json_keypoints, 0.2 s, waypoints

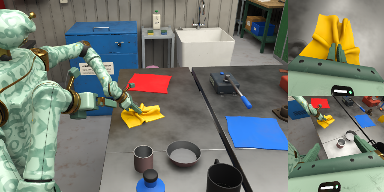R 384 -137 1212, 43 71 -56, 90 -31 30, 110. L 511 349 892, 68 11 -73, 15 -99 -1, 7. Camera 530 -854 1634, 1 88 -47, 100 -2 -2
{"right": {"points": [332.5, -222.7, 1279.2, 325.1, -117.4, 1192.6, 442.5, -157.3, 1231.9]}, "left": {"points": [429.3, 336.2, 979.6, 512.6, 335.9, 892.1, 508.5, 363.0, 892.3]}}

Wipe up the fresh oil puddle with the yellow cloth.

{"right": {"points": [332.4, -222.6, 1279.0, 325.2, -117.3, 1192.5, 442.5, -157.2, 1231.8]}, "left": {"points": [425.2, 335.3, 978.7, 508.2, 334.6, 891.0, 504.3, 361.2, 891.2]}}
